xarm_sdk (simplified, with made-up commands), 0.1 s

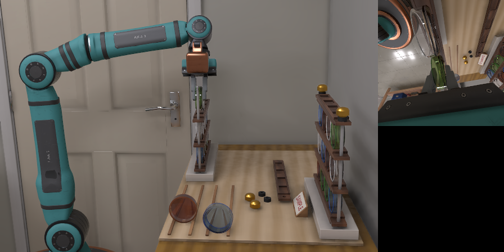R 553 89 278, 9 -37 -92, 97 24 0, 22. Camera 1047 -1423 560, -32 92 -23, 95 33 -3
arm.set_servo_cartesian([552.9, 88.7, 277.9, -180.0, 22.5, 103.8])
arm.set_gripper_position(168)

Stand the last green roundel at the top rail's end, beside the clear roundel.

arm.set_servo_cartesian([552.6, 88.5, 275.8, -179.8, 22.5, 103.5])
arm.set_gripper_position(0)
